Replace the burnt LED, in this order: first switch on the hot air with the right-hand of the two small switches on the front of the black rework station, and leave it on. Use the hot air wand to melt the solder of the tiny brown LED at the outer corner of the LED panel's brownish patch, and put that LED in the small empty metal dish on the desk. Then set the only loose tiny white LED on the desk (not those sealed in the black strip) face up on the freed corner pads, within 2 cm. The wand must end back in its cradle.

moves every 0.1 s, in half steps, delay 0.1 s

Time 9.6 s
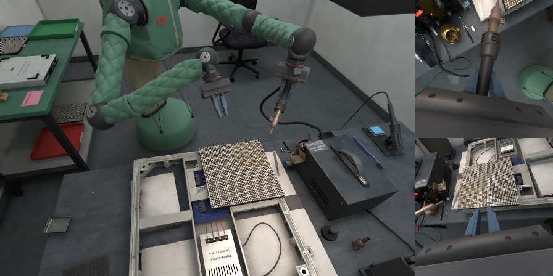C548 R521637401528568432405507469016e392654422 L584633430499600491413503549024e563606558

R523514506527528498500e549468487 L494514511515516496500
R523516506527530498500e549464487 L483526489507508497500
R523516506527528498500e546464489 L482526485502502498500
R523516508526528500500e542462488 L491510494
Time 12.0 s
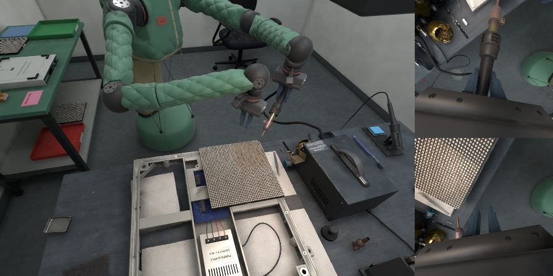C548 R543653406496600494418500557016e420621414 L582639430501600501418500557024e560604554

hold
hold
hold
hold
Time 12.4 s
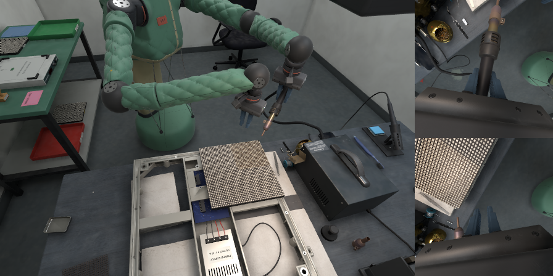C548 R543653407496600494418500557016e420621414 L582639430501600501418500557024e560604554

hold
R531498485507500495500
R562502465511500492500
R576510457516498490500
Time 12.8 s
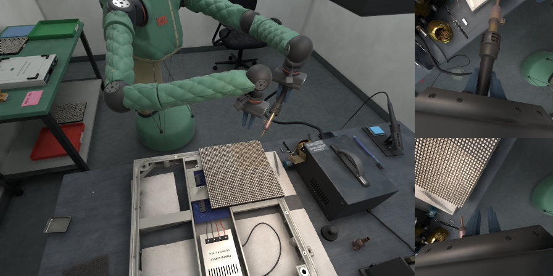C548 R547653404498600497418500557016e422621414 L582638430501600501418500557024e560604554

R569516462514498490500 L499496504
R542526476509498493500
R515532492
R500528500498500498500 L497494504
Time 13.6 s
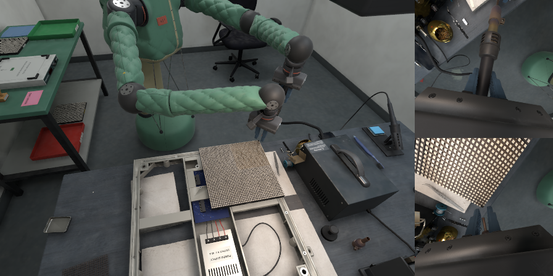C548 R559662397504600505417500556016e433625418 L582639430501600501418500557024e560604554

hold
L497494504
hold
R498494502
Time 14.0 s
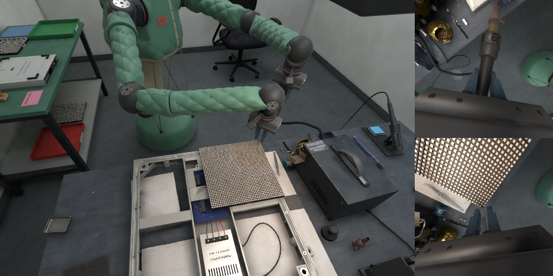C548 R559662397504600505417500556016e433625418 L582638430501600501418500557024e560604554

hold
hold
hold
R500496502500500500493 L497494506
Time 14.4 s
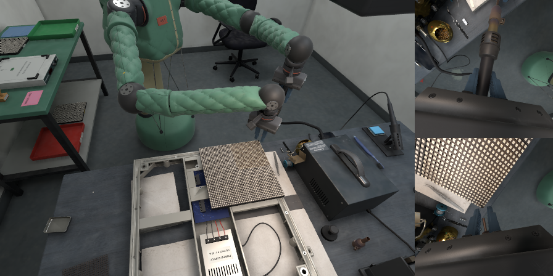C548 R559662397504600505417500556016e433625418 L582638430501600501418500557024e560604554

R500498502 L496492510
hold
hold
hold
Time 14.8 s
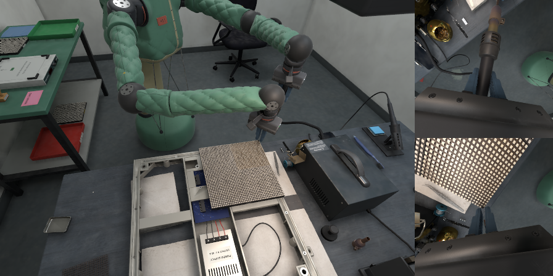C548 R559662397504600505417500556008e433625418 L582638431501600501418500557024e560605555

R498496502
L497496504
hold
hold
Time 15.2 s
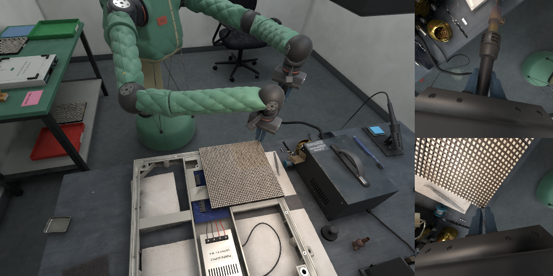C548 R558662397504600505417500556008e433625418 L582638431501600501418500557024e560605555

hold
hold
R500496502
R500498502
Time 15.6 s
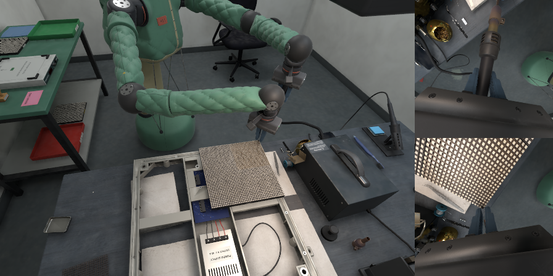C548 R558662397504600505417500556008e433625418 L582638431501600501418500557024e560605555

hold
hold
hold
hold
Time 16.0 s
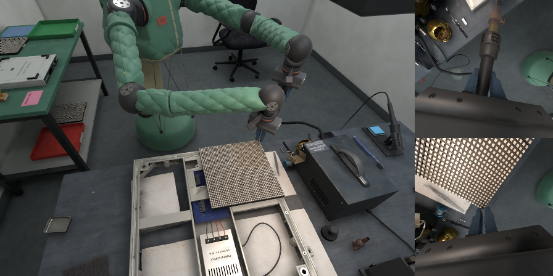C548 R558662396504600505417500556008e433625418 L582638431501600501418500557024e560605555

hold
hold
hold
hold
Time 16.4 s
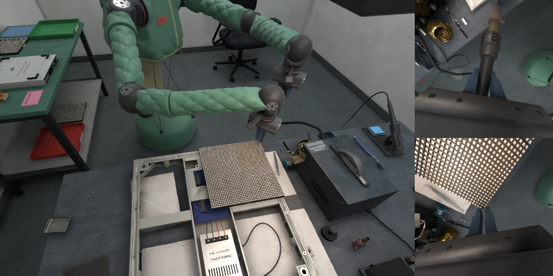C548 R558662396504600505417500556008e433625418 L582638431501600501418500557024e560605555

hold
hold
hold
hold
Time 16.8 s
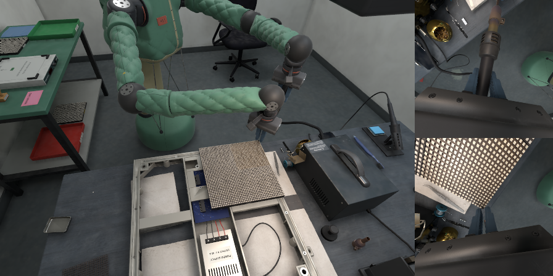C548 R559662396504600505417500556008e433625418 L582638431501600501418500557024e560605555

hold
hold
hold
hold
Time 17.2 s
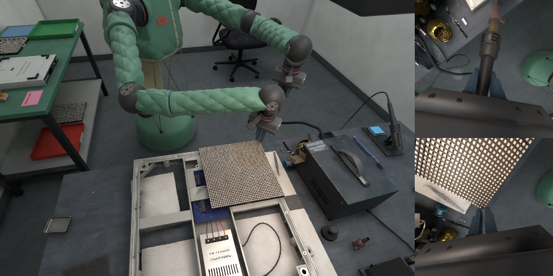C548 R559662396504600505417500556008e433625418 L582638431501600501418500557024e560605555

hold
hold
hold
hold
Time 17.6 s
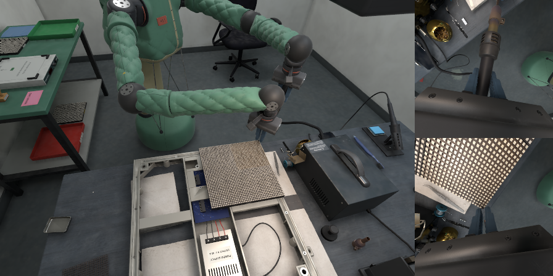C548 R559662396504600505417500556008e433625418 L582638431501600501418500557024e560605555

hold
hold
hold
hold
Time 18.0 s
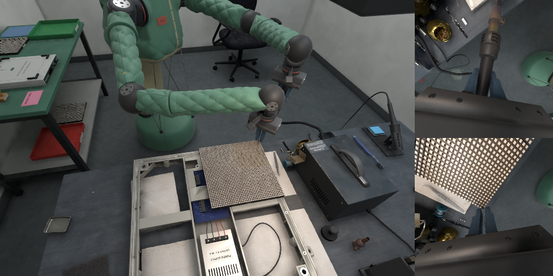C548 R558662396504600505417500556008e433625418 L582638431501600501418500557024e560605555

hold
hold
hold
hold
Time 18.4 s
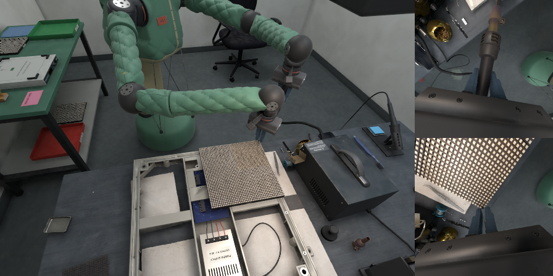C548 R558662396504600505417500556008e433625418 L582638431501600501418500557024e560605555

hold
hold
hold
hold
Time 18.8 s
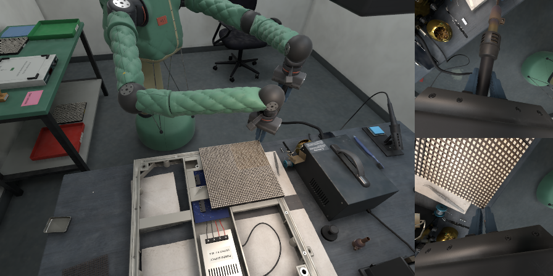C548 R558662396504600505417500556008e433625418 L582638431501600501418500557024e560605555

hold
hold
hold
hold
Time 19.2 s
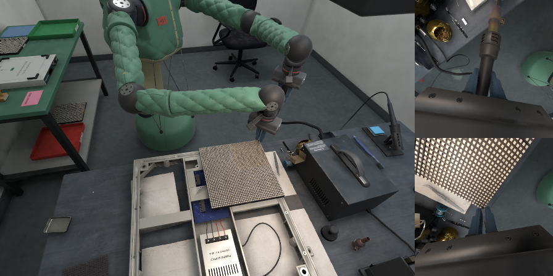C548 R558662396504600505417500556008e433625418 L582638431501600501418500557024e560605555

hold
hold
hold
hold
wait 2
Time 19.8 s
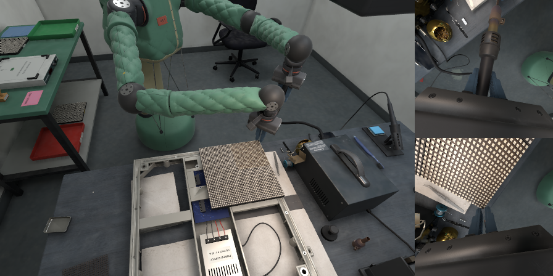C548 R558662396504600505417500556008e433625418 L582638431501600501418500557024e560605555

hold
hold
hold
hold
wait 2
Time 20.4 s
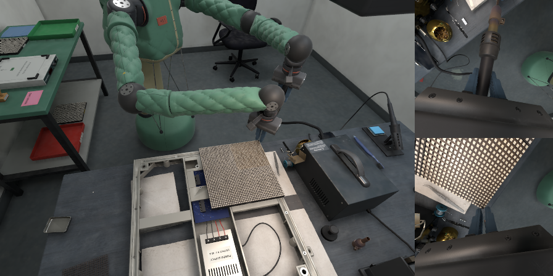C548 R558662396504600505417500556008e433625418 L582638431501600501418500557024e560605555

hold
hold
hold
hold
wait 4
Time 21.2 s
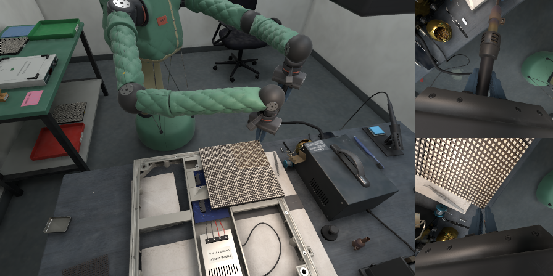C548 R558662396504600505417500556008e433625418 L582638431501600501418500557024e560605555

hold
hold
hold
hold
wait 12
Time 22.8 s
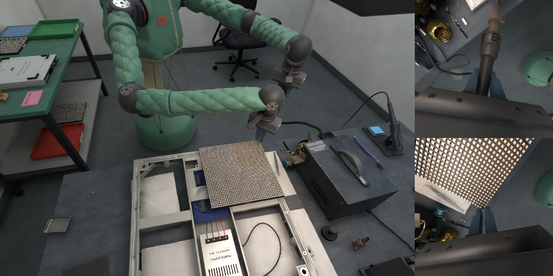C548 R558662396504600505417500556008e433625418 L582638431501600501418500557024e560605555

hold
hold
hold
hold
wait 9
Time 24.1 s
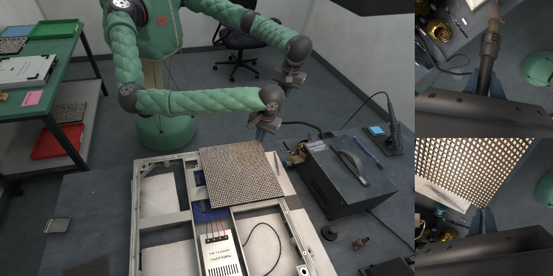C548 R558662396504600505417500556008e433625418 L582638431501600501418500557024e560605555

hold
hold
hold
hold
hold
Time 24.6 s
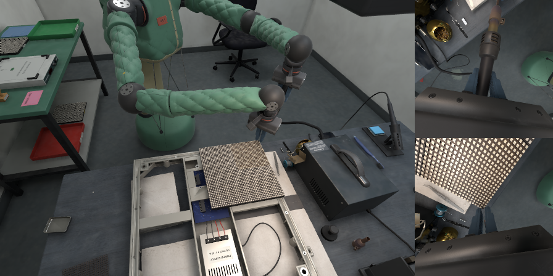C548 R558662396504600505417500556008e433625418 L582638431501600501418500557024e560605555

hold
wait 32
R500496502500500500503
R500496502500500500503
R499496504500500500496
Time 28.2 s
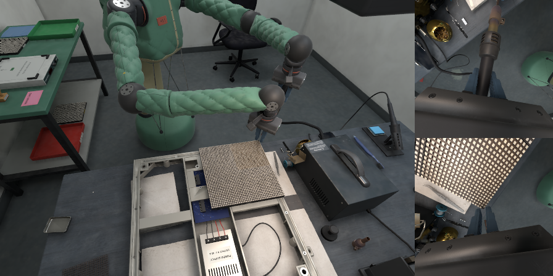C548 R559662396504600506417500556011e433625418 L582638431501600501418500557024e560605555

hold
hold
R500496502500500500497
hold
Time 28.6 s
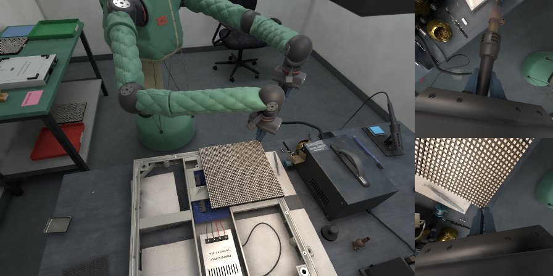C548 R559662397504600506417500556003e433625418 L582638431501600501418500557024e560605555

hold
R500494502
R499490504
R499486504
R498482502
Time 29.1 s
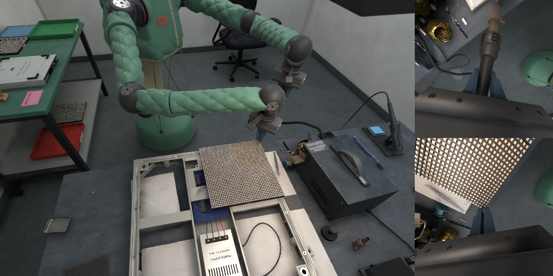C548 R559662396504600506417500556003e433625418 L582638431501600501418500557024e560605555

R498484502
hold
hold
hold
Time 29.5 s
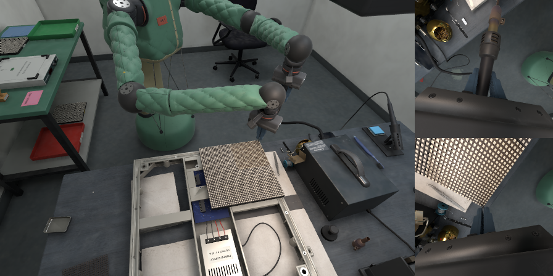C548 R558660396504600506417500556003e433624418 L582638431501600501418500557024e560605555

R500494502
hold
R501494504
R501494504
hold
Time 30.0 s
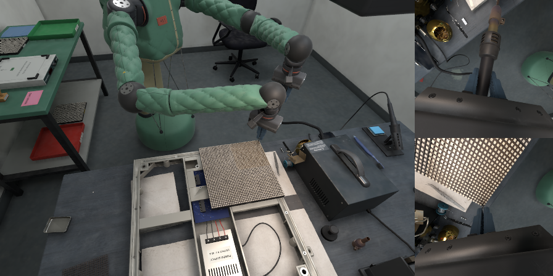C548 R559660397504600506417500556003e433624418 L582638431501600501418500557024e560605555

hold
hold
R485464490 L510472516
R468438475496498501500 L519452523496496501500
R435440461489492504500 L513460508487486504500
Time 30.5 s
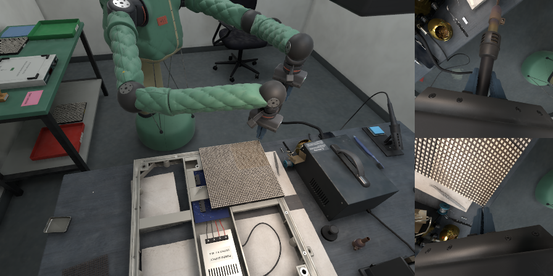C548 R557656394504600505417500556003e433623417 L583635432501600501418500557024e561604555

R411468458481486507500 L497490483479478505500
R395482449476484508500 L488512462475474506500
R396488451476484508500 L487514455473474506500
R394490453476484510500 L489518454473474506500
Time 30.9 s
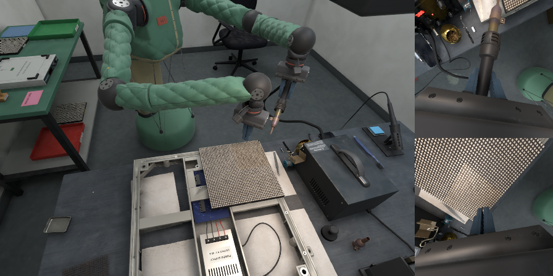C548 R539649385499600492412503548003e419618413 L583634427498599486410504543024e564606558

R394488455476484510500 L489516456473474506500
R396486455476486510500 L488514458473474506500e480540485
R394486453476486510500 L489514456471474506500e478546484
R396486453476484508500 L489512456471474506500
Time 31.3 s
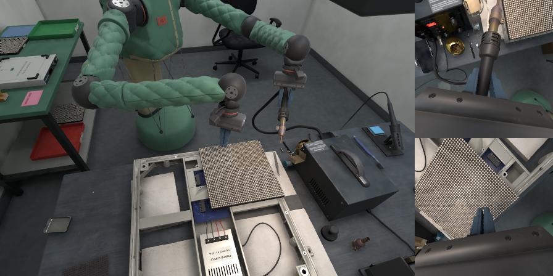C548 R517648374494596474407505537003e398614411 L581638418499594466403507523024e563613559

R394488451476484508500 L487514455473474506500
R396490453476484510500 L489514456473474506500
R400490454476484510500 L491512456473474506500
R396492451474484510500 L493514456473472506500
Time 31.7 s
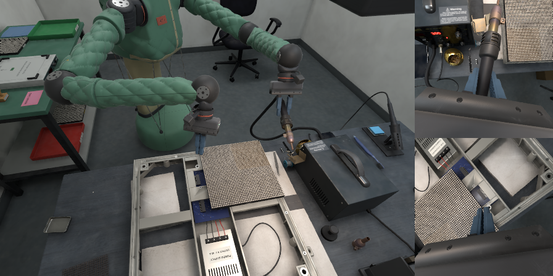C548 R495646364492590457403503525003e378610412 L579642407503586449400505503024e562621559

R398494454476486508500 L493510454473474506500
R400494456481486507500 L501512441473476502500
R398496456485488506500 L512518425472476500500
R395502457500496502500 L520522412472476496500
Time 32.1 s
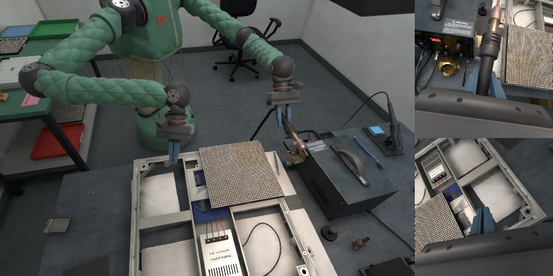C548 R474646353493582443401501514003e357606416 L579645395511575435401501484024e558628557

R399506462515502496500 L527526415475478494500
R397508461523506494500 L519538442485486496500
R398508464525508494500 L509548479494494497500
R400506466525508494500 L504550503498498498500
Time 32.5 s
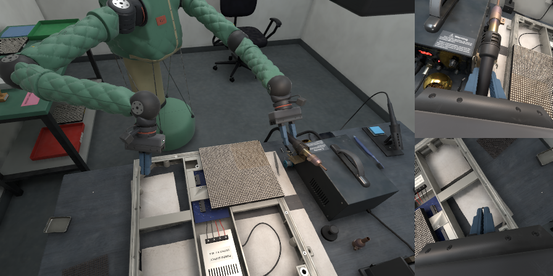C548 R452648344494587452401501515003e341601422 L583653380521565427404500471024e546627545

R402508466523506494500 L501544508
R400512466523506496500 L498532510
R396516463525508496500 L499520508500498500536
R400516464525508494500 L497504506
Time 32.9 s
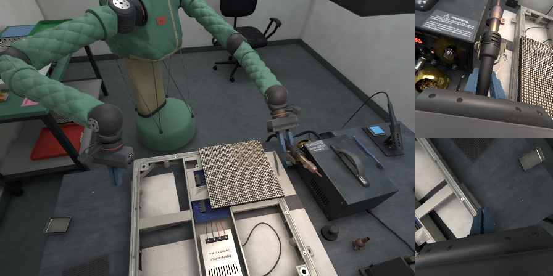C548 R431651336495595468402502520003e330597427 L583662380522565427404500471024e544631545

R400516464523508494500 L497498506
R402514466523506496500
R400514464523506496500 L499494508
R400514464523508496500 L495472519
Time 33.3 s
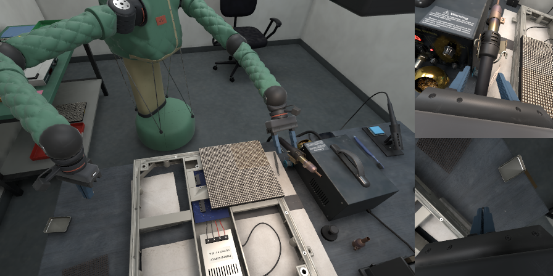C548 R410656328498599486403502526003e325595430 L583663381523564427404500471060e545632546

R402514464523508496500 L491448533
R408518469523506496500 L493436545e527504524
R414526470519506495500 L495438556
R437542478510504498500 L507446574506498503500
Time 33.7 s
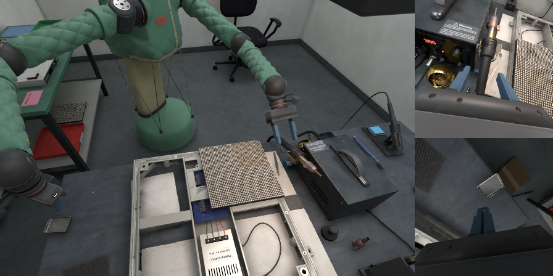C548 R390660320502600503405500531002e325595430 L582653388523564427405500470060e551633552

R460548486 L516450592510494504500
R483532495 L522456603511492506500
L525460611513492506500
R500496502 L525460611513494506500
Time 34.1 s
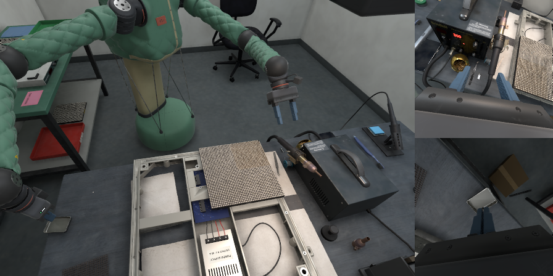C548 R383669317502600506405500532002e327597429 L585644406524569432406500466060e563635566

R500496502500500500500 L523462601512494504500
L514478563
L506490525504498501500
hold
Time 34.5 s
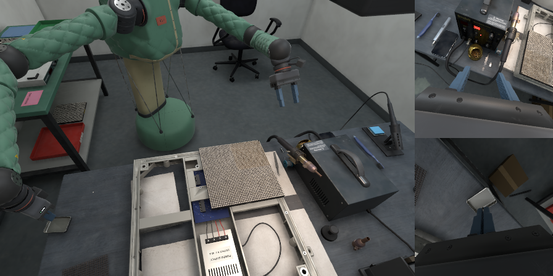C548 R383669317502600506405500532002e327597428 L589639423525574437407500463060e573634579

R500496502 L498496502
hold
hold
L499494506
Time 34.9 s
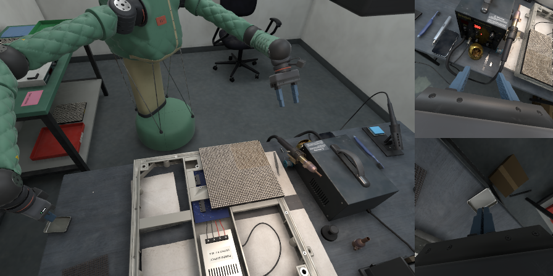C548 R383669317502600506405500532003e327597428 L589639423525574438407500462060e573634579

R497494504 L499492506
hold
hold
hold
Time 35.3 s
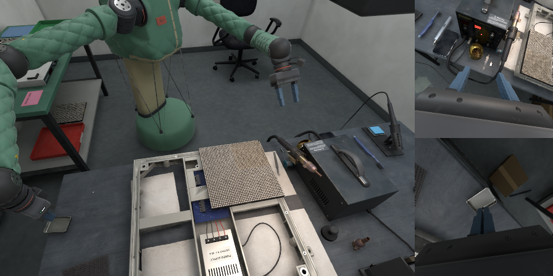C548 R383669317502600506405500532003e327597429 L589638423525574438407500463060e573633579

R500516502
R500538498
R503546496
R502540498 L498496502
